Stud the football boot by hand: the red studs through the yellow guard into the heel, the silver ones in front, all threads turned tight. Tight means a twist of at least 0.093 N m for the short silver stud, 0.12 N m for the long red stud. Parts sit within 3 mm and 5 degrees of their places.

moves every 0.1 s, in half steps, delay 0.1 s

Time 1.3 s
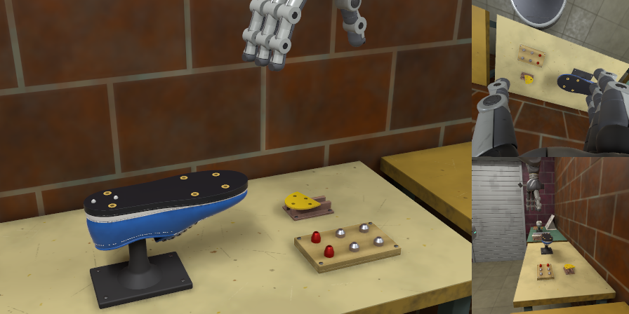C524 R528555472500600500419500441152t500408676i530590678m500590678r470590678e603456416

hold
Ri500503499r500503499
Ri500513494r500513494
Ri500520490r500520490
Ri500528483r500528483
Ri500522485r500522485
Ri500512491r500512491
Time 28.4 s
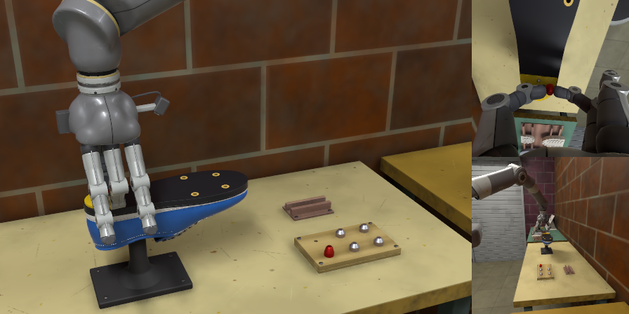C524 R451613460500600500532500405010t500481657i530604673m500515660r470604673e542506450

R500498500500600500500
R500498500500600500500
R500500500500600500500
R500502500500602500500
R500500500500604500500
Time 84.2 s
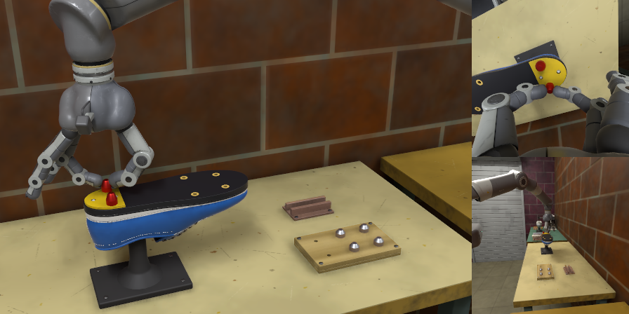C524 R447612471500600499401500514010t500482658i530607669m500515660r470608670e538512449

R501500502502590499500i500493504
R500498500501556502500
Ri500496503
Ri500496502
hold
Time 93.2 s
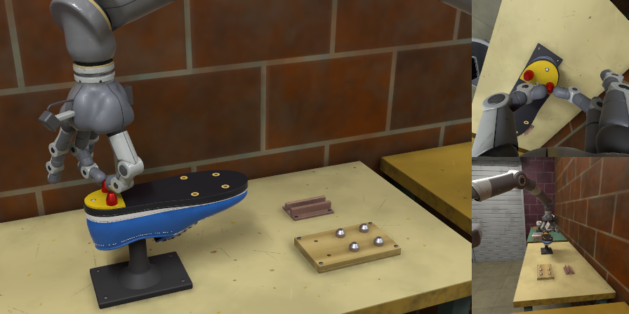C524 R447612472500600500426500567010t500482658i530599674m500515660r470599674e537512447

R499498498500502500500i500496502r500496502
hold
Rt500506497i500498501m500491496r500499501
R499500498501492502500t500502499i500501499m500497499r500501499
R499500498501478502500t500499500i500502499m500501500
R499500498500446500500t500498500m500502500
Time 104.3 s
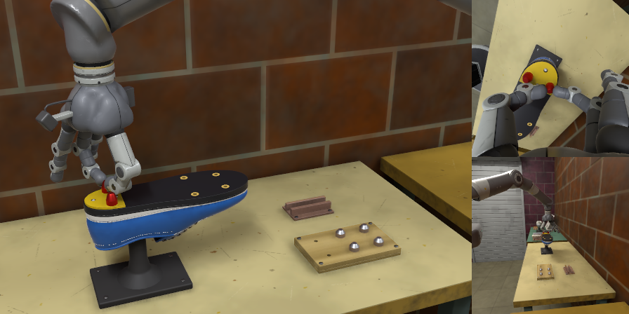C524 R447613471500600500429500570009t500482658i530601674m500515660r470600674e535511439

Rr500496502
hold
Ri500498501r500497501
hold
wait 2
R500500500500484500500t500504498m500494497
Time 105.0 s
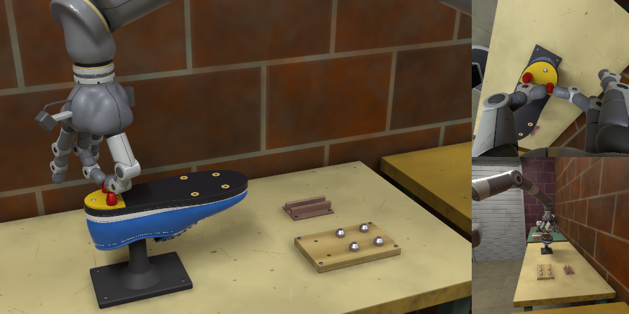C524 R447613471500600500429500570009t500482658i530598675m500515660r470595676e535511439

R500500500500464500500t500499500i500501500m500499500
R500500500500436500500t500498500m500502500
R502500499500410500500t500497500m500503500
R502500499500398500500
R500498500500396500500t500499500
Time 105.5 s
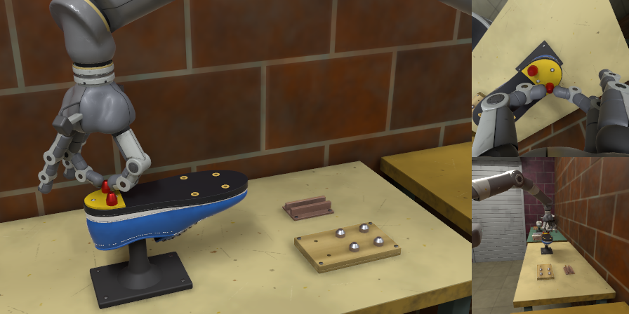C524 R447613471500600500405500530012t500480658i530598675m500516661r470595676e536511442

R500500500500398500500i500508495r500510495
R500500500500398500500t500501500i500517489r500517491
R502500499500398500500i500518488r500517490
R500498500500396500500i500515490r500516489
R500500500500398500500i500511491r500514490
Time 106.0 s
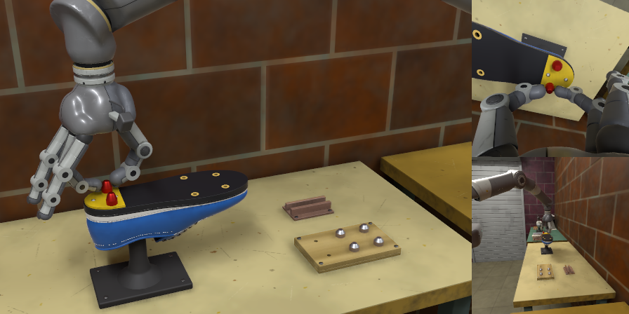C524 R447613471500600500417500444015t500480658i530609669m500517661r470606670e537511446

R500500500500402500500i500508494e508508523
R502500499500422500500r500506495
R501500502500460500500r500502498
R500500500i500501499r500502498
Rr500504496
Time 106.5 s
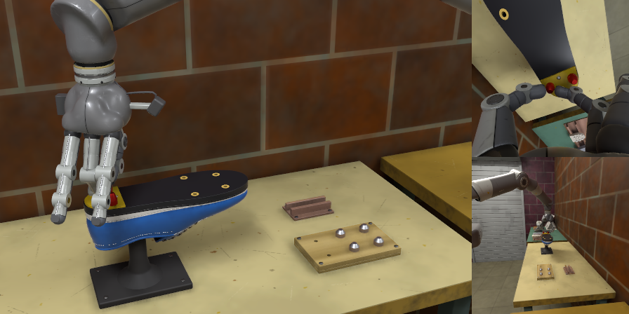C524 R447613471500600500487500401014t500480658i530624658m500517661r470622659e539513451

hold
R502500499500508500500t500505500m500494500r500503497
R500500500500522500500
R500500500500544500500t500505499
R500500500500576500500t500501499m500497498e491492475
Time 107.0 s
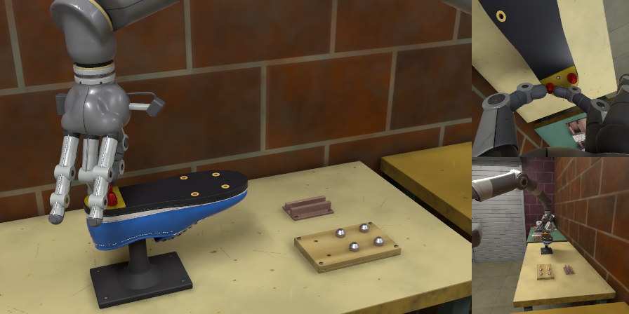C524 R447613471500600500484500401010t500482659i530624657m500515661r470621660e539513450

R500502500500596500500t500504497i500496503m500493495r500501499
R500500500500602500500t500506496i500493506m500488493r500497502
R500500500500604500500t500507495i500492506m500487492r500493505
R500500500500604500500t500508495i500492506r500493505
R500500500500602500500i500492506r500496503
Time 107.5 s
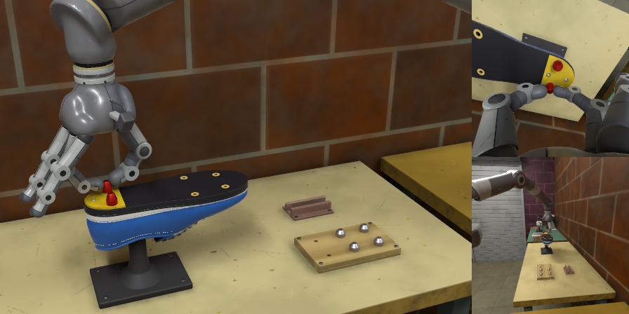C524 R447613471500600500412500452010t500482658i530618662m500515661r470614666e537511445

R501500502500602500500i500492505r500499501
R501500502500602500500i500492505
R501500502500604500500i500492505m500487493r500501499
R501500502500600500500i500492505
R500500500500564500500i500492505
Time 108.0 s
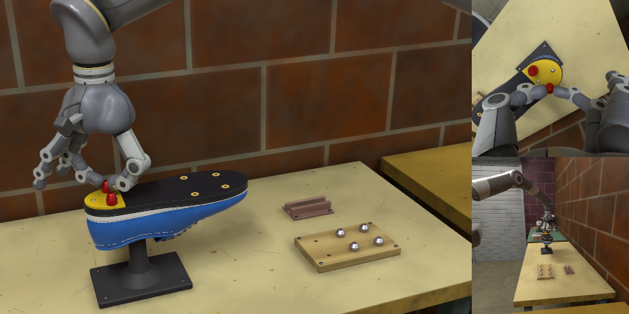C524 R447613471500600500412500547010t500482658i530607670m500515661r470608670e535511440

Ri500491504r500497502
Rr500495503
R502500499500500500500
hold
R500500500500498500500t500506497i500499501m500489495
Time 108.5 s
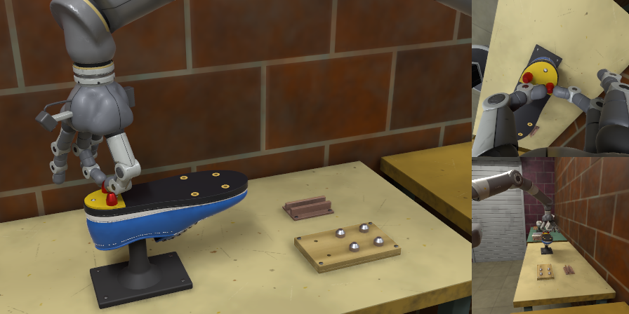C524 R447613471500600500428500570009t500482658i530596676m500515661r470605672e534511438

R500500500500486500500t500502499i500500501m500496498r500501500
R502500499500470500500t500499500i500501500m500501500
R502500499500440500500t500498500i500500499m500502500
R500500500500412500500t500497500m500503500
R500500500500400500500r500501499
